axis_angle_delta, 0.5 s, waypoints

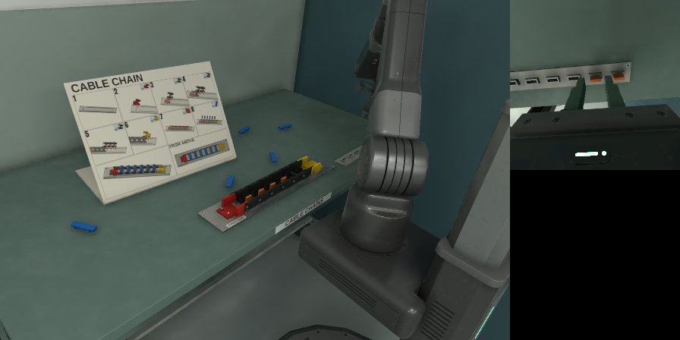R 356 -418 47, 0 0 -100, 10 -100 0, 30. Base. Camera -262 686 593, 63 -59 -52, -65 -76 8

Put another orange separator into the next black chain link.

position: 0.0 0.0 -2.1; rotation: -0.85 -0.52 0.00 0.1
base: 0.0 0.0 0.0
